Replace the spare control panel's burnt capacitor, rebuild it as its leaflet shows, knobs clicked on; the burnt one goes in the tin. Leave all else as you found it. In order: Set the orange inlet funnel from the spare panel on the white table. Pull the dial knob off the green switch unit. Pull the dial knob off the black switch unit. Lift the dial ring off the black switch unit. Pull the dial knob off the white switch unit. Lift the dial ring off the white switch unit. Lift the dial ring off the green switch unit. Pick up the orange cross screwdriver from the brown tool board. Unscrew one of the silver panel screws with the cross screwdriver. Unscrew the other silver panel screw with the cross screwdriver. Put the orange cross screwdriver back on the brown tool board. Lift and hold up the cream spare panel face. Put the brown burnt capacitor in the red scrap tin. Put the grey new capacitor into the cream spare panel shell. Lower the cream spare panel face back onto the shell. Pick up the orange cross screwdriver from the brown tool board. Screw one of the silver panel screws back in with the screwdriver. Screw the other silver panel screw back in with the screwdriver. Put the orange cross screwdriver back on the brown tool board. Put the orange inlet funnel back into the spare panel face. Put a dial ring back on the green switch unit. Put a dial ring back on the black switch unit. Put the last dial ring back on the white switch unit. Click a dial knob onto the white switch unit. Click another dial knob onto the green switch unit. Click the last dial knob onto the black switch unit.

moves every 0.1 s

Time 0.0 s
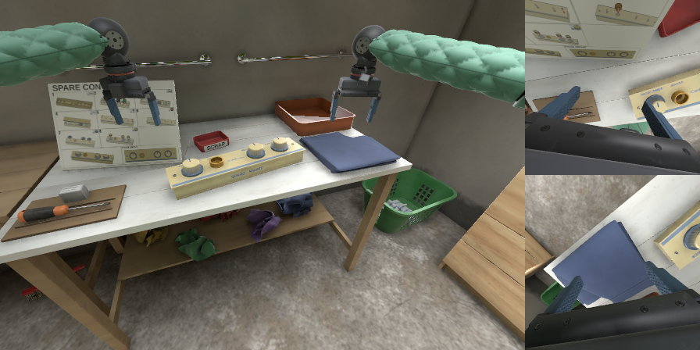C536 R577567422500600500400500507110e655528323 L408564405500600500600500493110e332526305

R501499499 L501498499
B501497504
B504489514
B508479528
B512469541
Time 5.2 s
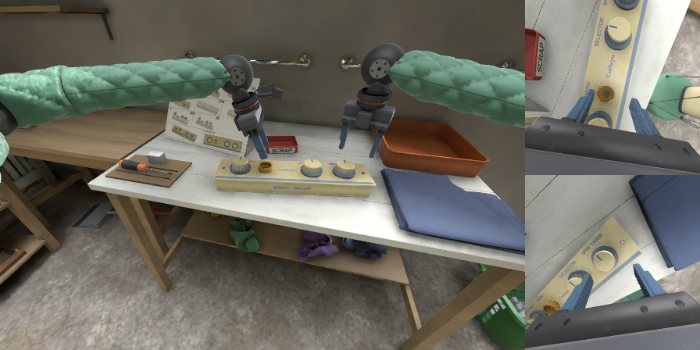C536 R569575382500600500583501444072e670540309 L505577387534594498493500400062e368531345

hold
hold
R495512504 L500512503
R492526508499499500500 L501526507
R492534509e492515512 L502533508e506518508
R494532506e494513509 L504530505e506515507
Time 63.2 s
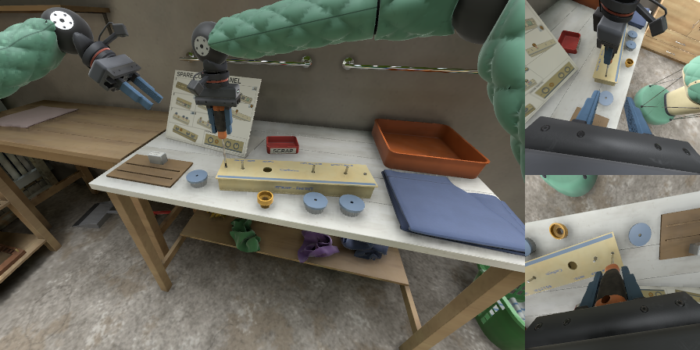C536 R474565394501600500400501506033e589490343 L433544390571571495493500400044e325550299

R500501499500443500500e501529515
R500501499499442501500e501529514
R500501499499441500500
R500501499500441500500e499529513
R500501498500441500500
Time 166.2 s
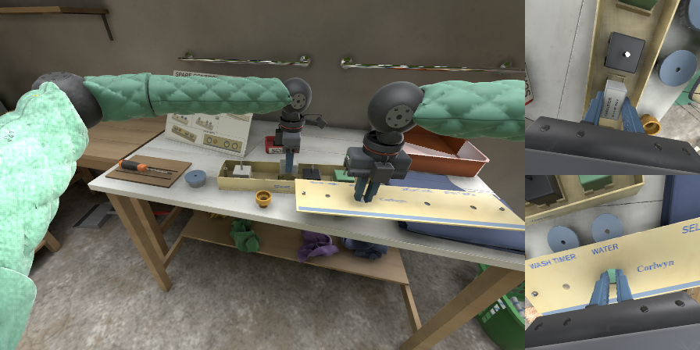C536 R561586343500600500600500491013e676522293 L523594390502600501492502400031e399533361

L498510498510501492500
L499508498509501493500e488508497
L500506498505500495500
L500505499502500498500
L499505499
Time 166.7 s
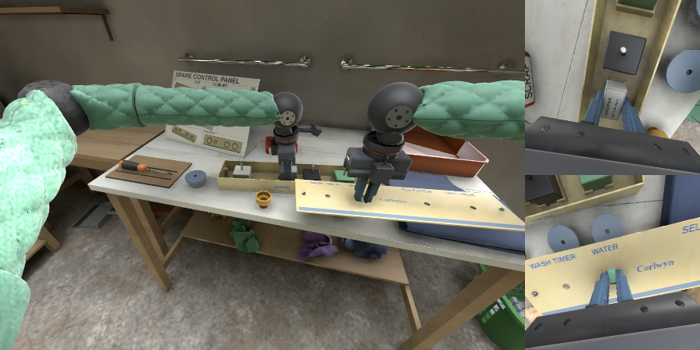C536 R561586343500600500600500491013e677522293 L524599390512598513492514401031e393537360

L499503499
L498500498
L497498498
L497498498499500501500
L499499499497500503500
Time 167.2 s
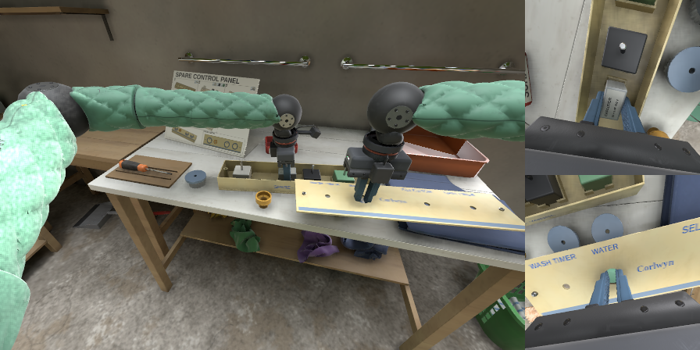C536 R561586343500600500600500491013e676522293 L523600389511599513492514401031e393537360

L500500500494499505500
L500501500493499506500
L500502500493500506500
L500501500494500505500
L500502500497500503500
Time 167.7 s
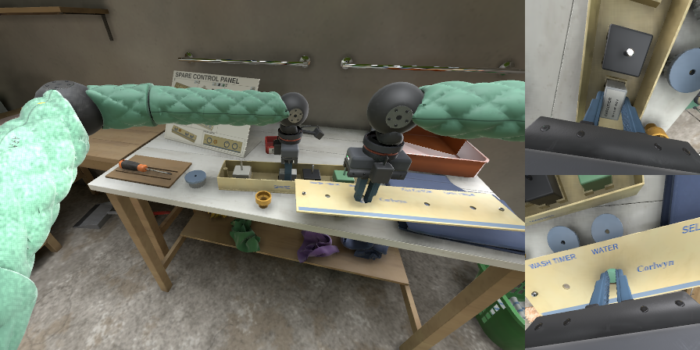C536 R561586343500600500600500491013e676522293 L523602390501600501492501400031e400537362

L499503499
L499503499
L499502500
hold
hold
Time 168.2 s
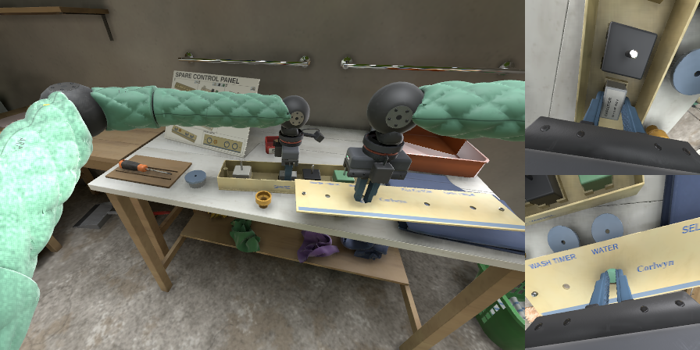C536 R561586343500600500600500491013e676522293 L523604390500600501492501400031e400538362

hold
hold
hold
L500498499
hold
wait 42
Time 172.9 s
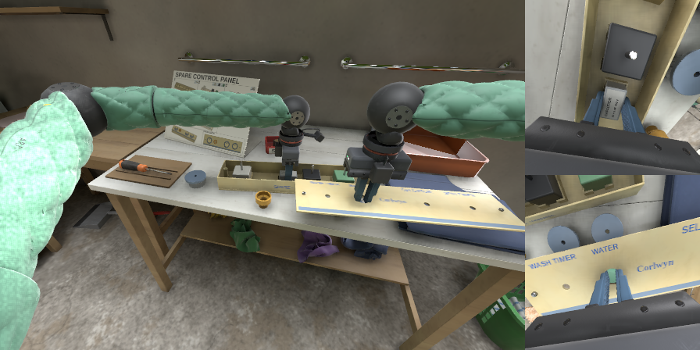C536 R561586343500600500600500491013e676522293 L524604390500600501492501400031e400538362

L499499499500500500513
hold
hold
L499498499
L499494499
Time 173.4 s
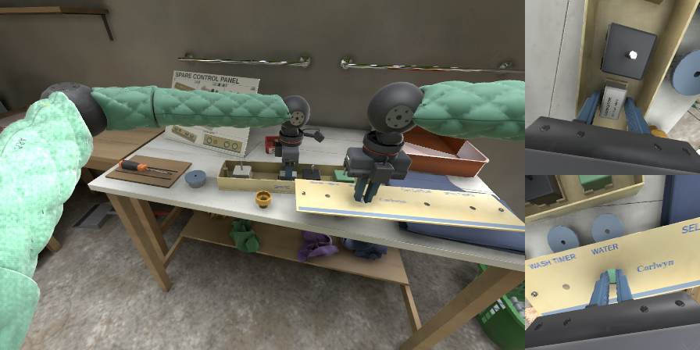C536 R561586343500600500600500491013e676522293 L524604390500600500492500400044e400538362

L499478499e504491500
L497461499e503482498
L491448500e495476494
L483447500500497500500
L476460501500487500500
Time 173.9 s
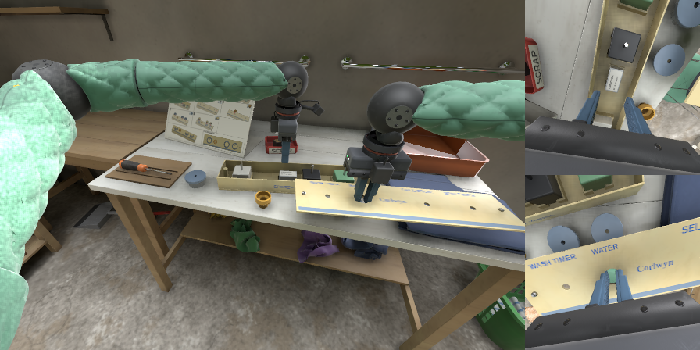C536 R561586343500600500600500491013e676522293 L519582390500600501496501400044e397527359

L470479502500476500500
L461493505500468501500e474496488
R495498501 L453497506500463501500e466497484
R479498505 L448498505500462500500e462499481
R463498509 L445498505500463500500e463501480
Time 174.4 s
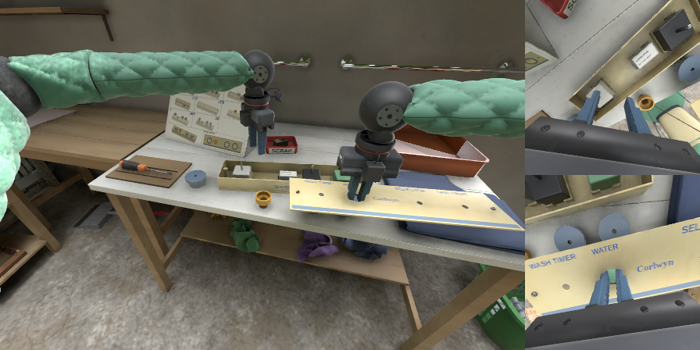C536 R556586344500600500600500491013e673521297 L496579393499600501555501417044e380523351

R452499512500500498500 L442499506501461500500e461502477
R449499513 L443499506501461501500e464502477
R450499513500500498500 L445498506501462501500e468503478
R451499513 L446498505501462500500e467504476
R450499513 L445498505501462500500e468505475
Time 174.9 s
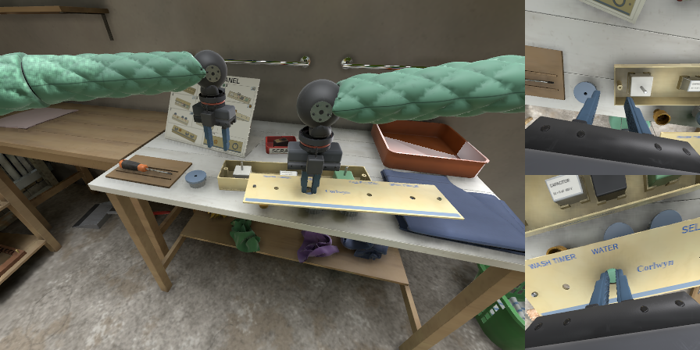C536 R529586352503600499599497490013e651513321 L466579396498600501597502475044e359524335

R450499514500499499500 L445498505501463501500e471507476
R452499515 L446499506501463501500e473507476
R455499518500500499500 L445499506501461501500e474506475
R467498523 L446497506502462500500e476505475
R480498528 L446497506502462500500
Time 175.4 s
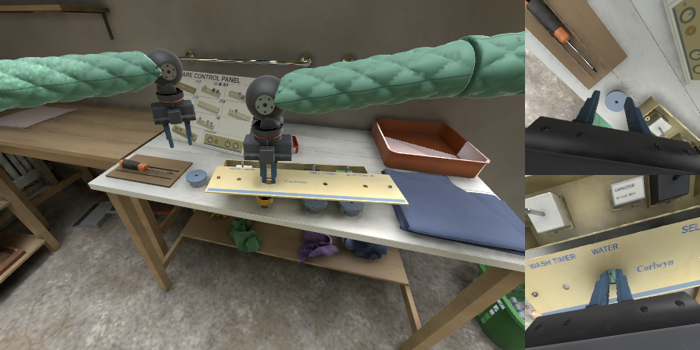C536 R507587362504600499599496491013e628510337 L436579400497600502590502544044e343526319

R493498532e484506511 L448497505502462501500
R500498535e488507509 L446498506501462501500
R504497533e491507507 L447499506502463501500
R504498528 L450500505502463501500
R503498517501500499500 L459503503502468500500
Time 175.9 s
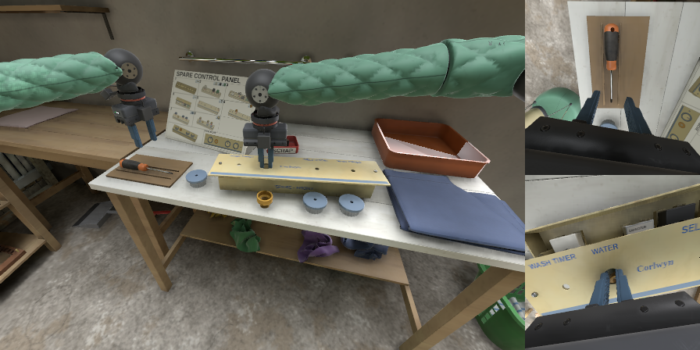C536 R506587379504600499600496491013e623513340 L408579403495600501539501592044e331530306

L471508502502476500500
L482519502501487501500e497507498
L490525501e499507501
L496517500
L499504499500500500500
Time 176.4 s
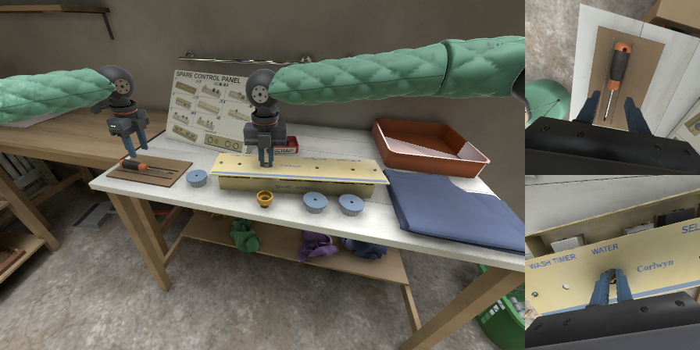C536 R506587380504600499600496491013e623513341 L400589404495600501524500597044e328534301

hold
hold
hold
hold
L502499499
L503498499
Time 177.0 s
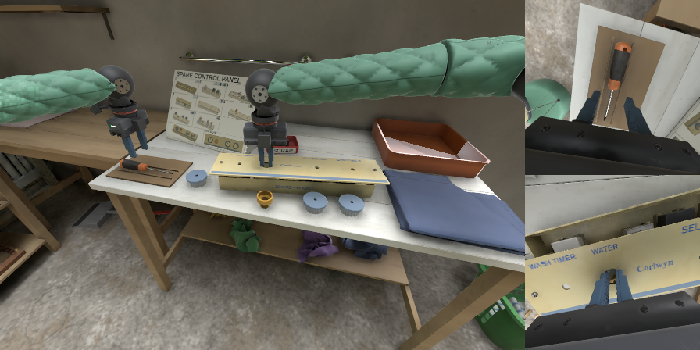C536 R506587380504600500600496491013e623513341 L401589404495600501524500597044e328534301

L503498499
hold
hold
hold
hold
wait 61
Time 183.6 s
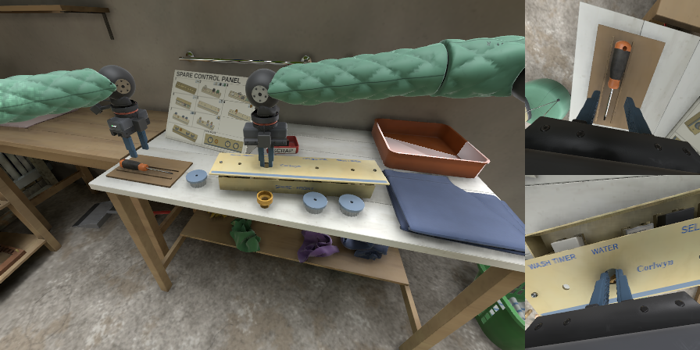C536 R506587380504600500600496491013e623513341 L401589404495600501524500597044e328534302

hold
hold
hold
hold
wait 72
R502497509 L500512499
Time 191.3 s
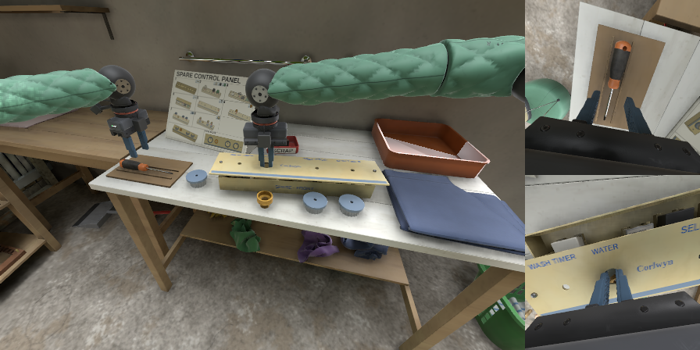C536 R506587380504600500600496491013e623513341 L401589404495600502524500597044e328534302

R504496519 L500525500
R504496524500500500500e492505506 L499531500
R503497521 L500527500
R503501514 L501520499
R503507507 L501513498
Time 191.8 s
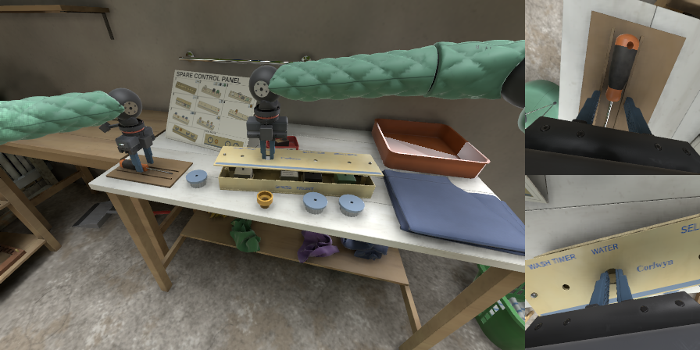C536 R508587391504600499600496491013e622515342 L401604405495600501524500597044e328539302

R502505501 L501505499
hold
L501498499
R501498499
hold
hold
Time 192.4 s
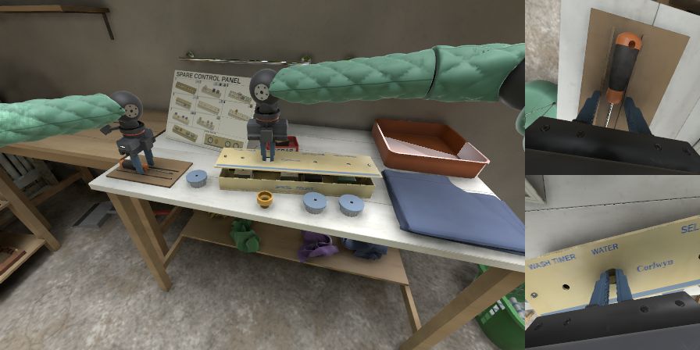C536 R508589391504600500600496491013e622516342 L401605405495600501524500597044e328540302

hold
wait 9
R501498500500499500500
R500499500
R500501499
R501503499
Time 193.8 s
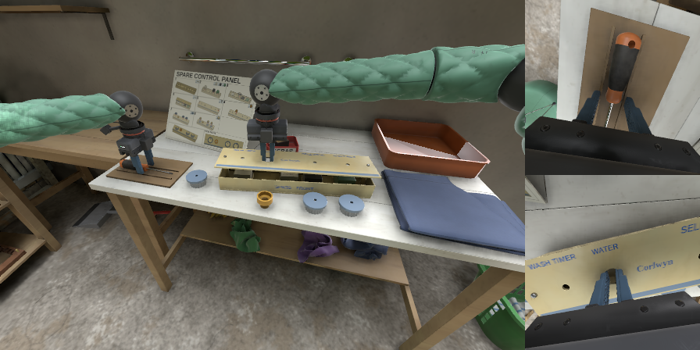C536 R508589391503600500600497492013e622517343 L401605405495600501524500597044e328540302

R501506499
R501509499
R501509498e493505505
R501506499
R501502499
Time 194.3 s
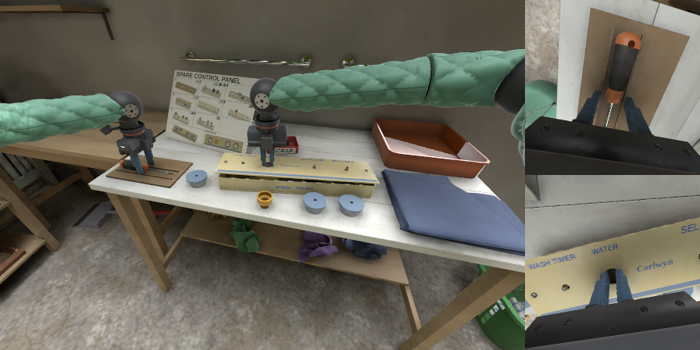C536 R508594391503600500600497492013e622518343 L401605405495600501524500597044e328540302

hold
hold
hold
hold
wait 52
R501498498
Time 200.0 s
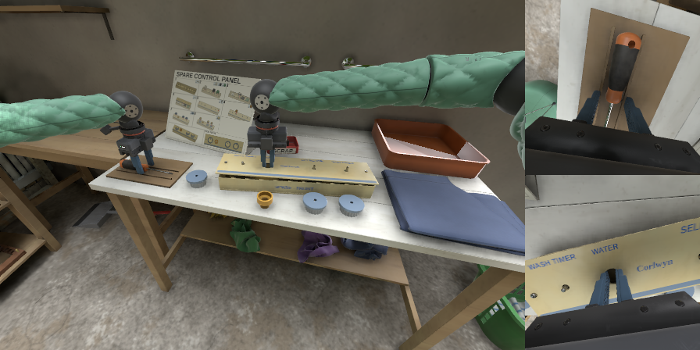C536 R508595391503600500600497492013e622518343 L401605405495600501524500597044e328540302

R501498497
hold
hold
R500499499
hold
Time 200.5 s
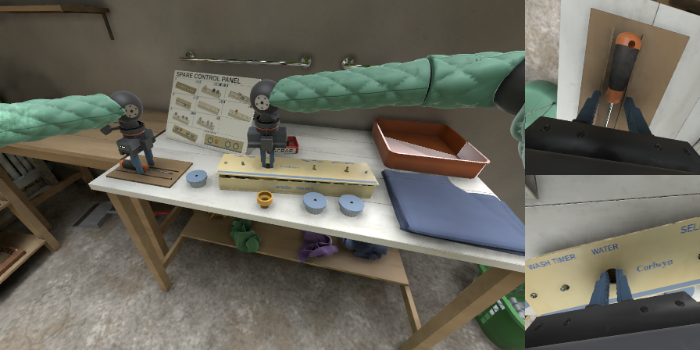C536 R508595391503600500600497492013e622519343 L401605405495600501524500597044e328540302

R501499499
R502499499
hold
hold
hold
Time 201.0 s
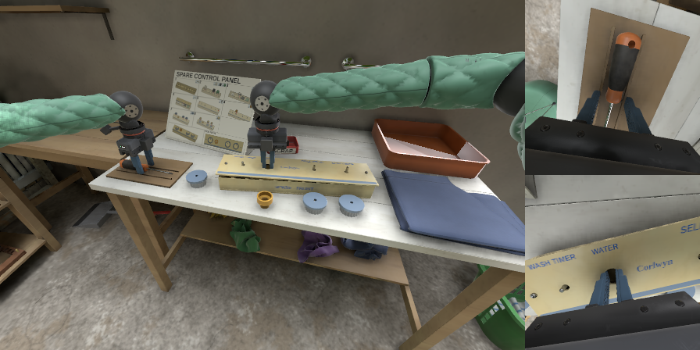C536 R508595391503600499600497492013e622519343 L401605405495600501524500597044e328540302

hold
hold
hold
hold
hold
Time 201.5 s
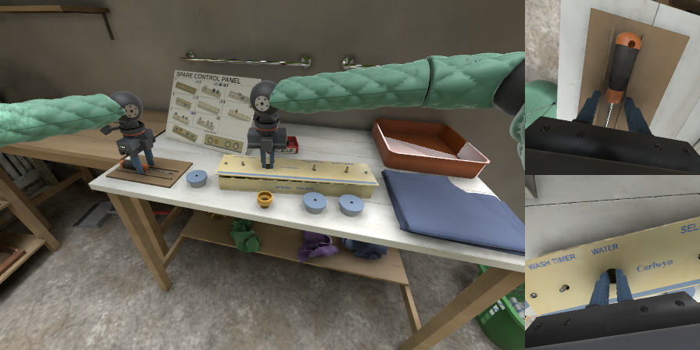C536 R508595391503600500600497492013e622519343 L401605405495600501524500597044e328540302

hold
hold
hold
hold
hold
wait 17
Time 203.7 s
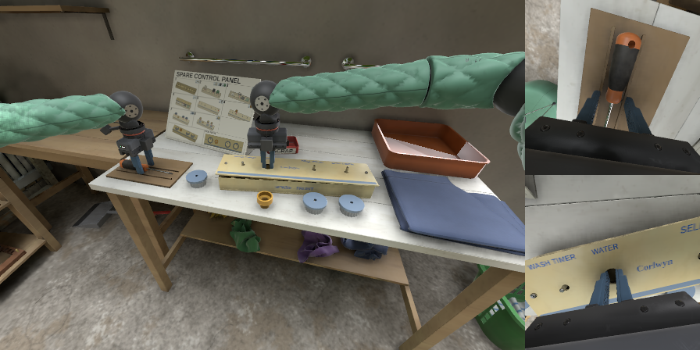C536 R508595391503600500600497492013e622519343 L401605405495600501524500597044e328540302

hold
hold
hold
hold
hold
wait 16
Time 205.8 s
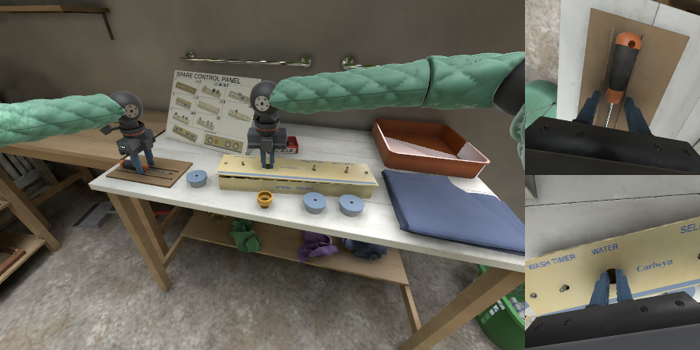C536 R508595391503600500600497492013e622519343 L401605405495600501524500597044e328540302

hold
hold
hold
hold
hold
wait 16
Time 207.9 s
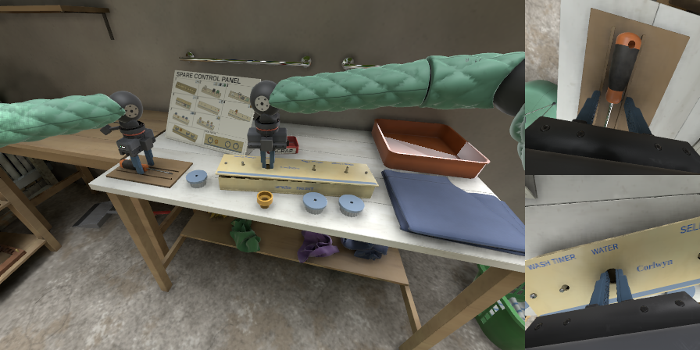C536 R508595391503600500600497492013e622519343 L401605405495600501524500597044e328540302

hold
hold
hold
hold
hold
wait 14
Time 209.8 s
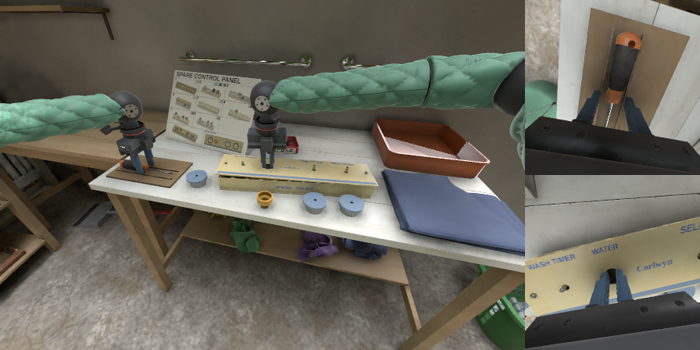C536 R508595391503600500600497492013e622519343 L401605405495600501524500597044e328540302

hold
hold
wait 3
R501497499500500499500
R501497499500500498500
R500497499
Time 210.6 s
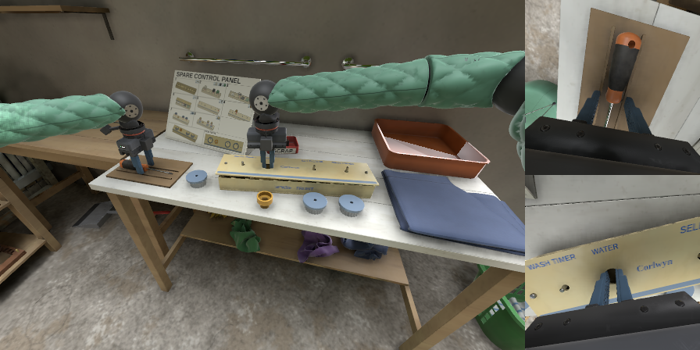C536 R508595391504600499600496492013e621518343 L401605405495600501524500597044e328540302

R500497499500500498500
R501497500
R502497500
R502497499500500499500
hold
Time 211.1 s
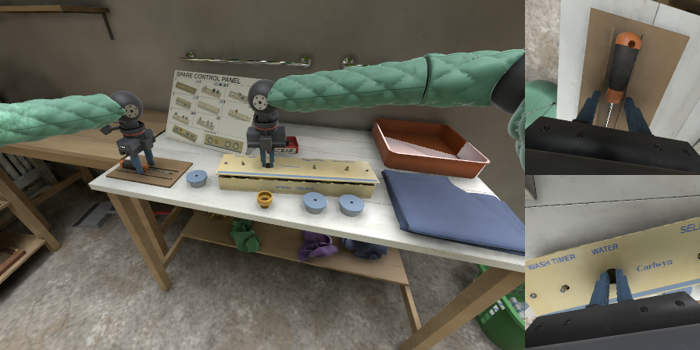C536 R508594391506600499599494492013e620518344 L401605405495600501524500597044e328540302

hold
hold
hold
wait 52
R501498500
R501499500
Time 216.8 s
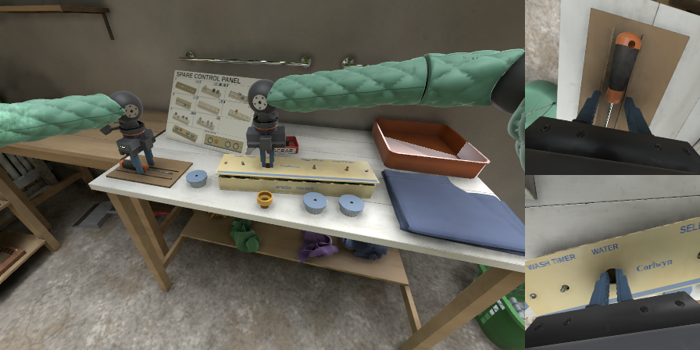C536 R508594391506600499599494492013e620518344 L401605405495600501524500597044e328540302

hold
R501500499
R501501499
R501502499
R501501499
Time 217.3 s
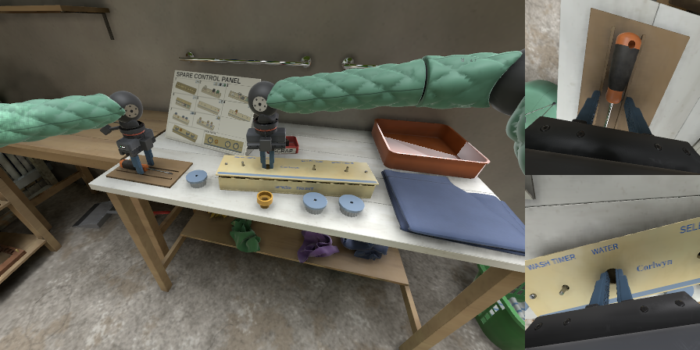C536 R508596391506600499600494492013e620519344 L401605405495600501524500597044e328540302

hold
hold
hold
hold
hold
